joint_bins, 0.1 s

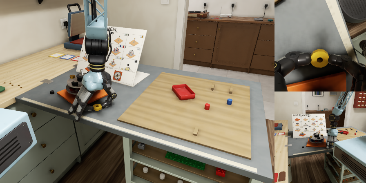R joints 29 45 26 122 -34 26 -116, 565 -41 7, -9 8 -99, -75 65 12, 32, tips 0 -30 157, 30 95 176, 0 25 159, -30 103 173. Torso joints 548. Camera -69 -413 474, 84 25 -48, 28 -96 -2

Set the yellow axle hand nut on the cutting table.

128 128 128 128 127 128 127 29 128 123 130 128 128 128 128 134 131 128 126 130 128
